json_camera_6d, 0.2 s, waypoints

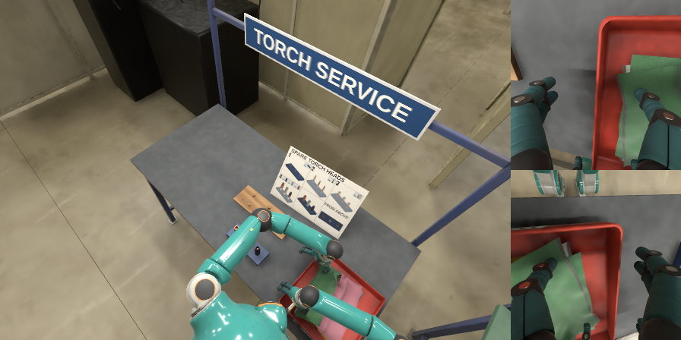R 155 546 1173, -15 44 88, -69 -69 23, 115, tips 0 -67 146, 12 65 147, -12 66 147. L 265 415 1266, -15 46 88, 69 68 -24, 115, tips 0 67 145, 12 -66 147, -12 -65 147. Base. Camera 2166, 0 -58 -82
{"right": {"position": [0.155, 0.546, 1.173], "rotation": [-0.707, 0.577, -0.409, -0.692, -0.686, 0.227], "gripper": 0.115, "thumb": [0.000, -0.067, 0.146], "index": [0.012, 0.065, 0.147], "middle": [-0.012, 0.066, 0.147]}, "left": {"position": [0.265, 0.415, 1.266], "rotation": [0.707, -0.569, 0.419, 0.691, 0.682, -0.240], "gripper": 0.115, "thumb": [0.000, 0.067, 0.145], "index": [0.012, -0.066, 0.147], "middle": [-0.012, -0.065, 0.147]}, "base": [0.000, 0.000, 0.000]}

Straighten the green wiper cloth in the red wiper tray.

{"right": {"position": [0.155, 0.549, 1.178], "rotation": [-0.707, 0.578, -0.408, -0.692, -0.686, 0.227], "gripper": 0.115, "thumb": [0.000, -0.067, 0.146], "index": [0.012, 0.065, 0.147], "middle": [-0.012, 0.066, 0.147]}, "left": {"position": [0.265, 0.419, 1.271], "rotation": [0.707, -0.569, 0.419, 0.691, 0.681, -0.241], "gripper": 0.115, "thumb": [0.000, 0.066, 0.145], "index": [0.012, -0.066, 0.147], "middle": [-0.012, -0.066, 0.147]}, "base": [0.000, 0.000, 0.000]}
